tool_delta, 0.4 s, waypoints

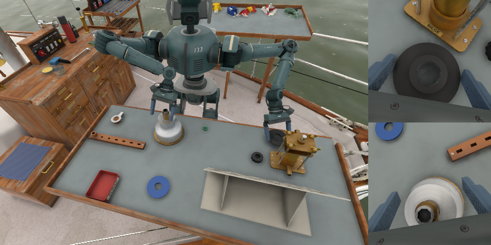R -147 668 646, -25 83 -50, -90 -1 44, 97. L 440 791 589, 13 77 -63, -98 1 -19, 103. Base. Camera 1724, -4 75 66, 100 5 0

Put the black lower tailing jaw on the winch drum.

R533572528500495501489 L493574481480500524492 B500500500
